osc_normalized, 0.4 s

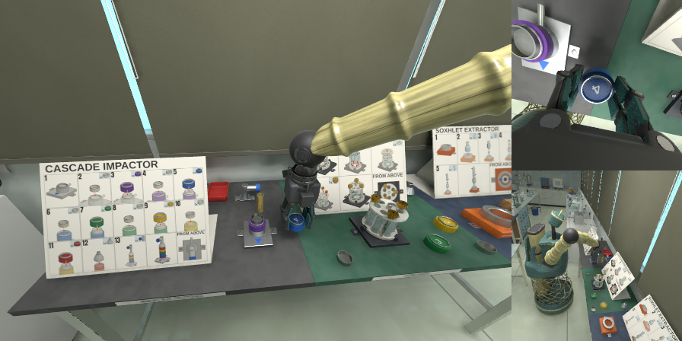R 523 -58 82, 1 0 -100, 23 -97 0, 53. Base. Camera 140 11 471, 85 12 -51, 14 -99 0

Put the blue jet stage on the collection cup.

[0.016, 0.468, 0.226, 0.000, 0.000, 0.000, 0.19, 0.000, 0.000, 0.000]
